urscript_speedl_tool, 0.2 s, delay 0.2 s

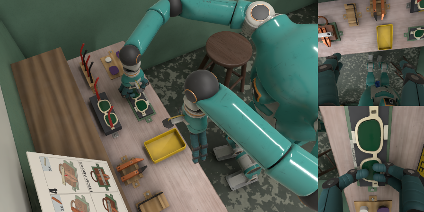R -95 919 615, 0 100 2, -89 1 -46, 8, tips 0 -13 129, 12 11 129, -12 12 130. L 91 691 323, 0 100 0, -31 0 95, 126, tips 0 75 145, 12 -74 147, -12 -74 147. Base. Camera 934, 0 86 52, 100 0 0

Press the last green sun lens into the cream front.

speedl(in_tool([0.002, -0.003, 0.001, 0.02, 0.00, 0.00]), a=5) # right
rq_move(238) # right
set_thumb([0.000, 0.005, -0.004]) # right
set_index([0.000, 0.004, 0.005]) # right
set_middle([0.000, 0.000, 0.000]) # right
speedl(in_tool([0.000, 0.000, 0.000, 0.00, 0.00, 0.00]), a=5) # left
rq_move(0) # left
set_thumb([0.000, 0.000, 0.000]) # left
set_index([0.000, 0.000, 0.000]) # left
set_middle([0.000, 0.000, 0.000]) # left
set_base([0.000, 0.000, 0.00])
